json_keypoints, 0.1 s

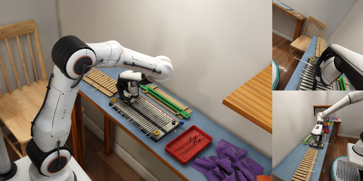R 498 149 42, -12 8 -99, 4 100 7, 0, tips 25 57 154, 27 75 156, 10 64 89, -14 61 79, -31 60 72. Base. Camera -182 -648 936, 53 57 -62, 77 -63 8
{"arm": {"points": [511.7, 140.3, 160.9, 497.3, 139.3, 41.4, 498.1, 159.3, 42.8], "thumb": [24.6, 56.7, 153.7], "index": [26.5, 74.5, 156.3], "middle": [9.6, 64.3, 88.7], "ring": [-14.0, 61.2, 79.4], "little": [-31.2, 59.9, 72.4]}, "base": [0.0, 0.0, 0.000]}

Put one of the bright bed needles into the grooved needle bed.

{"arm": {"points": [512.9, 140.9, 155.1, 498.0, 139.8, 35.6, 498.7, 159.7, 37.0], "thumb": [25.5, 62.3, 151.1], "index": [27.5, 69.5, 153.8], "middle": [9.6, 64.3, 88.6], "ring": [-14.2, 61.6, 79.1], "little": [-30.7, 59.8, 72.4]}, "base": [0.2, 0.0, 0.000]}
